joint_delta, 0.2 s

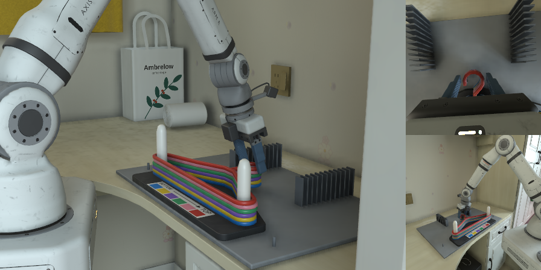R joints -37 33 112 -14 19 29, 512 319 73, 27 10 -96, 36 -93 0, 59. Torso joints 446. Base. Camera 225 -839 413, 14 96 -22, 99 -15 0

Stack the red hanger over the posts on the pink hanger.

R500500500500501500505 B500500500
